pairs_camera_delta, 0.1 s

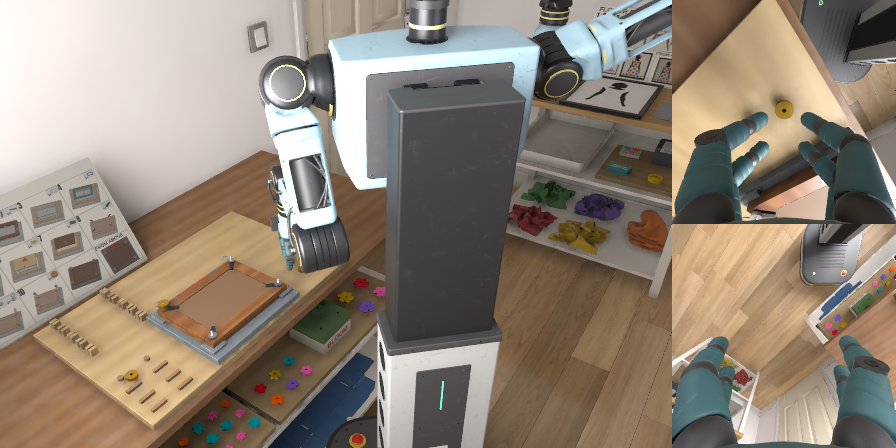R 482 -331 1340, 4 84 55, -99 11 -10, 112, tips 19 -66 131, 19 66 131, -19 66 131, -19 -66 131. L -101 84 1411, 3 83 55, 27 52 -81, 33, tips 19 25 131, 19 -24 131, -19 -25 131, -19 25 131. Base. Camera 904, -4 -83 -55

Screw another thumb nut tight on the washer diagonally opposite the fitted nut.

R: position x=+0 y=+0 z=+0 rotation rx=+0.0 ry=+0.0 rz=-0.1 thumb thumb_x=+0 thumb_y=+0 thumb_z=+0 index index_x=+0 index_y=+0 index_z=+0 middle middle_x=+0 middle_y=+0 middle_z=+0 ring ring_x=+0 ring_y=+0 ring_z=+0 | L: position x=+0 y=+3 z=+3 grip=-1 index index_x=+0 index_y=+1 index_z=+0 middle middle_x=+0 middle_y=+1 middle_z=+0 | base forward=+0 left=+0 turn_left=+0.0
